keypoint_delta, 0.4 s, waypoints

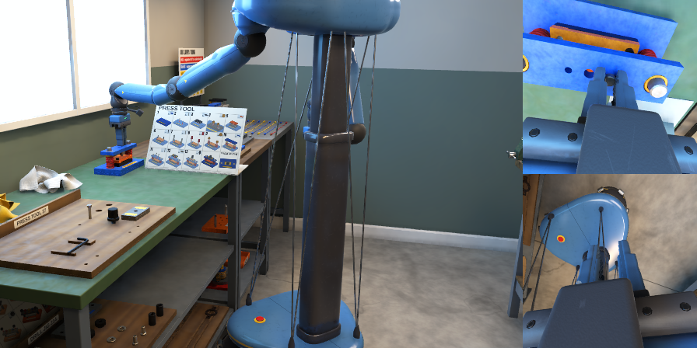R 248 466 2244, 0 100 0, 92 0 38, 21. L -594 413 2136, 2 100 -1, 22 1 97, 12. Base. Camera 1376, 0 24 97, 100 -2 0

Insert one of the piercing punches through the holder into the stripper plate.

R501500499499500501499500501 L502502500499501512493501489 B500500500
